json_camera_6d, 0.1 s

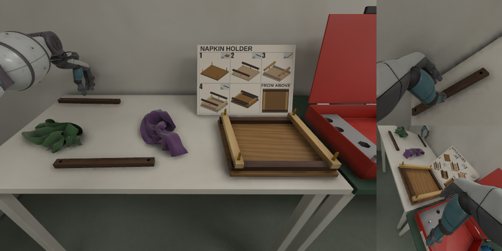R 552 -30 391, 0 81 59, -64 -45 62, 119, tips 21 -12 152, 30 128 154, 6 128 155. L -487 -176 867, 0 81 58, -5 58 -81, 36, tips 22 -30 154, 30 -86 155, 6 -86 155. Base. Head 0 35. Camera 432, 0 -81 -58
{"right": {"position": [0.552, -0.030, 0.391], "rotation": [-0.770, 0.373, -0.517, -0.638, -0.453, 0.623], "gripper": 0.119, "thumb": [0.021, -0.012, 0.152], "index": [0.030, 0.128, 0.154], "middle": [0.006, 0.128, 0.155]}, "left": {"position": [-0.487, -0.176, 0.867], "rotation": [0.999, 0.032, -0.036, -0.048, 0.581, -0.812], "gripper": 0.036, "thumb": [0.022, -0.030, 0.154], "index": [0.030, -0.086, 0.155], "middle": [0.006, -0.086, 0.155]}, "base": [0.000, 0.000, 0.000], "head": [-0.001, 0.619]}

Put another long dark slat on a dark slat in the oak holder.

{"right": {"position": [0.552, -0.030, 0.391], "rotation": [-0.770, 0.373, -0.517, -0.638, -0.453, 0.623], "gripper": 0.119, "thumb": [0.021, -0.012, 0.153], "index": [0.030, 0.128, 0.154], "middle": [0.006, 0.128, 0.155]}, "left": {"position": [-0.488, -0.171, 0.870], "rotation": [0.999, 0.029, -0.033, -0.044, 0.578, -0.815], "gripper": 0.035, "thumb": [0.022, -0.030, 0.154], "index": [0.030, -0.087, 0.155], "middle": [0.006, -0.086, 0.155]}, "base": [0.000, 0.000, 0.000], "head": [0.001, 0.619]}
